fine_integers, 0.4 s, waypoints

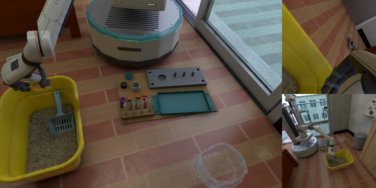R 711 -383 250, -33 -13 -93, 37 -93 0, 40, tips 27 17 177, 30 77 178, 6 79 178, -15 58 154, -32 63 143. Base. Camera 1213 119 895, -62 -2 -78, -9 100 4
71112,-38270,25010,29714,5749,-5487,4010,2689,1667,17669,2970,7730,17765,568,7884,17786,-1523,5760,15438,-3215,6273,14299,0,0,0

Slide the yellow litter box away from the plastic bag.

69859,-38354,19339,29713,5749,-5486,4025,2699,1722,17642,2984,7742,17756,570,7882,17789,-1510,5678,15376,-3091,6260,14268,-4,-20,-5
